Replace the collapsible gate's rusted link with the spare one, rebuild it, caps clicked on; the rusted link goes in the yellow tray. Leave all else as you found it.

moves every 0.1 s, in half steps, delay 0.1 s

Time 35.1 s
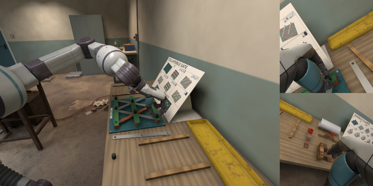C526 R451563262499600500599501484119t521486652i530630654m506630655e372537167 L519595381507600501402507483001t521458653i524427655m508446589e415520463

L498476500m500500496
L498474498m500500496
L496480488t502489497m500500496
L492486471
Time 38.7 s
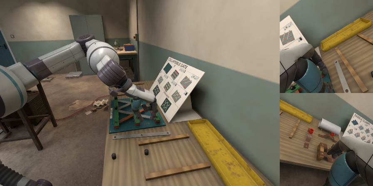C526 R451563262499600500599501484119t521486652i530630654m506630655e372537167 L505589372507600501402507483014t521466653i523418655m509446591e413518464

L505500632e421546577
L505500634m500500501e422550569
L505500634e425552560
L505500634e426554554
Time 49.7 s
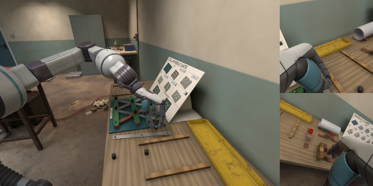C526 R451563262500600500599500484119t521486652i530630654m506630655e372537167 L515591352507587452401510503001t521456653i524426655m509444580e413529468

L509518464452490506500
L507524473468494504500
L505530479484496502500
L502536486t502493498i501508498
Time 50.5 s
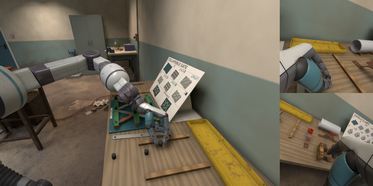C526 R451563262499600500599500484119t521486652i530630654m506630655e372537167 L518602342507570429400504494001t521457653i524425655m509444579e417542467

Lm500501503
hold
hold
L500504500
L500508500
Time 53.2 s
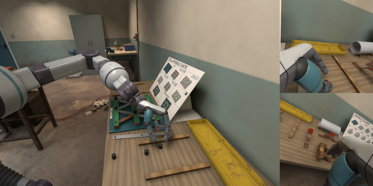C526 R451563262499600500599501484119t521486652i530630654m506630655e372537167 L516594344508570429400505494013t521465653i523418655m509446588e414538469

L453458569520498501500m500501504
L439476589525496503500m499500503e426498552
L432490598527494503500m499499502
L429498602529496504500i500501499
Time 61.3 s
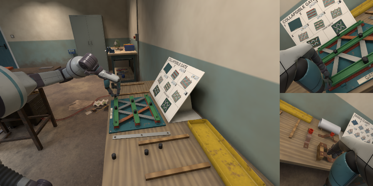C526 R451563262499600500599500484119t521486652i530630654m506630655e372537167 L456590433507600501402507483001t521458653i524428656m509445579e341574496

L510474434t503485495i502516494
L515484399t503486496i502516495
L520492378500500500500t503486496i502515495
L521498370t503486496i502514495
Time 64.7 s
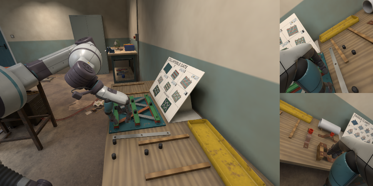C526 R451563262500600500599500484119t521486652i530630654m506630655e372537167 L479588368507600501402507483015t522466653i523418655m509445587e407523470

L551502614e428548564
L545502601m500500503e440542548
L534504574e460534531
L522508548m500500503
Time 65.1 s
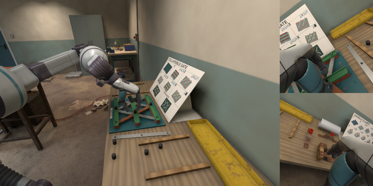C526 R451563262500600500599500484119t521486652i530630654m506630655e372537167 L489589389506600501402506483014t522466653i523418655m509446591e395532481

L511506521
L503502506
hold
hold
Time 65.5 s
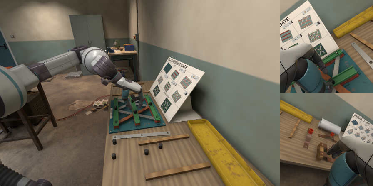C526 R451563262499600500599501484119t521486652i530630654m506630655e372537167 L490590392507600501402507483014t522466653i523418655m509446592e393533482

L500518498t500499500i500502500
L500534498t500495500i501505500
L500530498
L500514500i500505500
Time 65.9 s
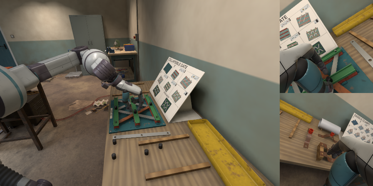C526 R451563262499600500599501484119t521486652i530630654m506630655e372537167 L490594392507600501402507483008t522462653i524422655m509446593e394534482

Lt500496500i500505500
Lt499496500i500505500
Lt500496500i501506500
Lt499500500i500502500
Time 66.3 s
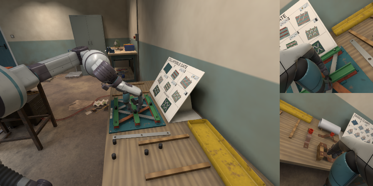C526 R451563262500600500599500484119t521486652i530630654m506630655e372537167 L490595392507600501402507483003t521459653i524426656m509446593e394534482

Lt500494498i501508497m500500499
Lt501487496i502514495m500501496
Lt502482494i503518493
Lm500500496
L498496498i503518494m500500496
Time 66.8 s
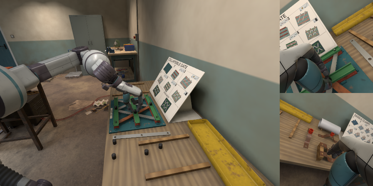C526 R451563262499600500599501484119t521486652i530630654m506630655e372537167 L490595392507600501402507483000t522457653i524427655m509446589e394534482

L498492498m500500496
L500488500m500500496
L500486500
L498490500m500500496
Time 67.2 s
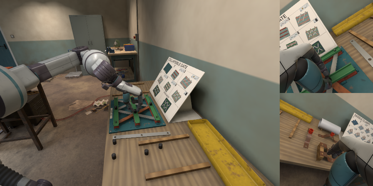C526 R451563262499600500599501484119t521486652i530630654m506630655e372537167 L490593392507600501402507483000t521457653i524427655m509446584e394534482

L500492500
L500494500m500500497
L500494500m500499498
L500494500
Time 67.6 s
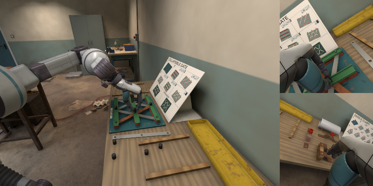C526 R451563262499600500599501484119t521486652i530630654m506630655e372537167 L490592392507600501402507483000t521457653i524427655m509446580e393533482

L500494500
hold
hold
hold
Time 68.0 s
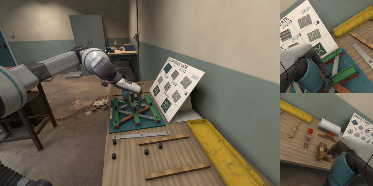C526 R451563262499600500599501484119t521486652i530630654m506630655e372537167 L490591392507600501402507483001t521457653i524427655m509445580e393533482

L500492486t503485495i503516494m500499499
L498486468t502487496i502515495
L498486438i502514495
L497494412t502488497i502513496e564460449
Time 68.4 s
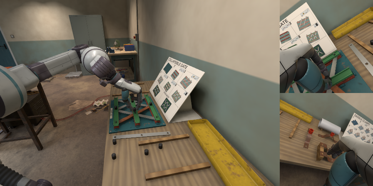C526 R451563262499600500599500484119t521486652i530630654m506630655e372537167 L490589385507600501402507482002t521458653i524428655m509444579e398529478

L496498392e578456433
L495500382i502512496e584454420
L492502380e583454412
L492500380e579458407
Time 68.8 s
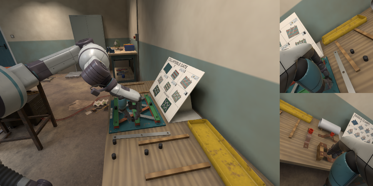C526 R451563262499600500599501484119t521486652i530630654m506630655e372537167 L489588360507600501402507482002t522458653i524428655m509444579e416519462

L495502382e574464404
L495504382500502500500i502511496e570470400
L496520390t502488497e566484401
L495540404
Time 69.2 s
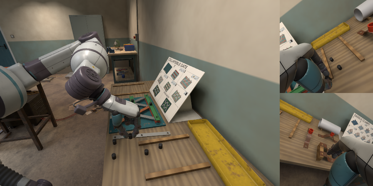C526 R451563262499600500599501484119t521486652i530630654m506630655e372537167 L488590335507600502402507483002t522458653i524427655m509444579e432513440

L498552438
L498554470
L499542492
L500528500
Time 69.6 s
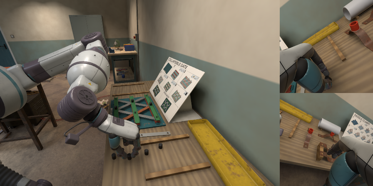C526 R451563262499600500599501484119t521486652i530630654m506630655e372537167 L487601326507600502402507483002t522458653i524427655m509444579e438515430

L500512502
L500504500
hold
hold
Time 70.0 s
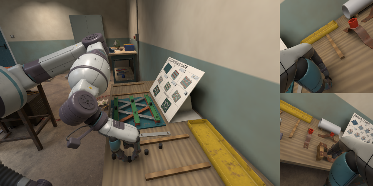C526 R451563262500600500599500484119t521486652i530630654m506630655e372537167 L487603326507600501402507483002t521458653i524427655m509444579e439516430

Lt502491498i501509498
L500504500t500497499i500503499
Lt500501500i500500499
Li500500499
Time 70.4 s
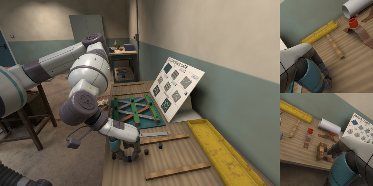C526 R451563262500600500599500484119t521486652i530630654m506630655e372537167 L487603326507600501402507483003t521458653i524426655m509444579e439516430

Lt500501500i500499500
L500498500t500501500
L500484500t500503500i500497500
L500468502t500507500i499493500m500502503e493492507
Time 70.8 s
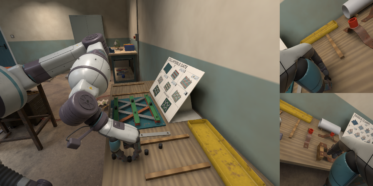C526 R451563262499600500599501484119t521486652i530630654m506630655e372537167 L487601326507600501402507483007t521461653i524424655m509444579e438515430

L500450514t500506500i499494500m500501504
L498440531m500501509
L498446565m500500510
L497464599e440506595
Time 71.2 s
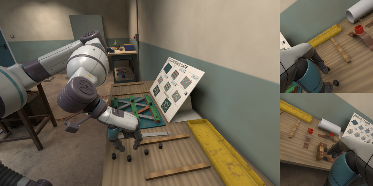C526 R451563261499600500599501484119t521486652i530630654m506630655e372537167 L487590333507600502402508483014t521466653i523418655m509446587e432512438

L497484619m500501504e431528608
L498496623m499500503e425536607
L498502623e420540599
L498500621e415544594
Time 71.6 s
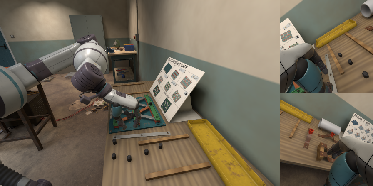C526 R451563262500600500599500484119t521486652i530630654m506630655e372537167 L486588359507600501402507483014t521466653i523418655m508446592e415519462

L498498621e411550590
L496498622e408556583
L496500622e407562575
L498500621
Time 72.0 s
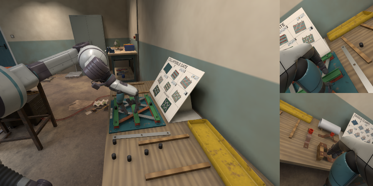C526 R451563262500600500599500484119t521486652i530630654m506630655e372537167 L485588386507600501402507483014t521466653i523418655m508446593e395531481

L498500621
L497502619
L498500611
L499502599502498500500
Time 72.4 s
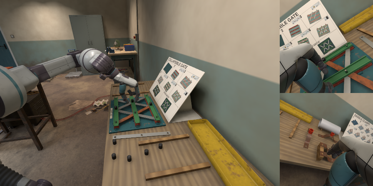C526 R451563262500600500599500484119t521486652i530630654m506630655e372537167 L485588414507600501402507483014t521466653i523418655m508446593e375545491

L497506573
L500508544
L500506518
L501502504
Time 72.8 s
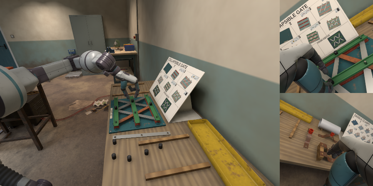C526 R451563262500600500599500484119t521486652i530630654m506630655e372537167 L485590423507600501402507483014t521466653i523418655m508446593e368551494

hold
hold
L500518500t500496500i500503500
L500534500t500494500i500505500
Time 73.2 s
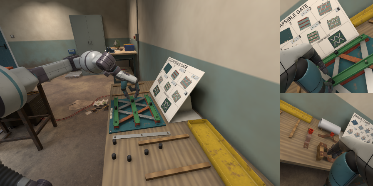C526 R451563262500600500599500484119t521486652i530630654m506630655e372537167 L485591423507600502402507483013t521466653i523419655m508446593e368551494

L500528500
L500512500t500495500i500505500
L500504500498500500500t500495500i500505500
Li501505500
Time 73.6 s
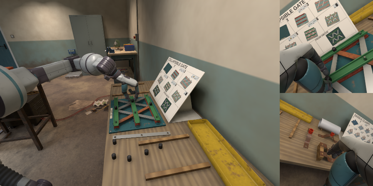C526 R451563262499600500599500484119t521486652i530630654m506630655e372537167 L485595423507600501402507483003t521459654i524425655m508446593e368552494

L500500500t500499500i500502500
Lt501494498i501507498m500500499
Lt501487496i502514495m501501496
Lt502482494i503518493
Lm500500496
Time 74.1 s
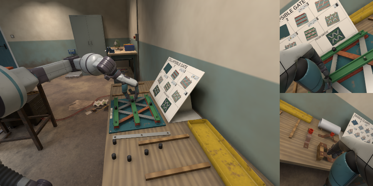C526 R451563262499600500599501484119t521486652i530630654m506630655e372537167 L485595423507600501402507483000t521457653i524427655m509446590e368552494

Li503518494m500500496
L500496500m500500496
L500492500m500500496
L500488500
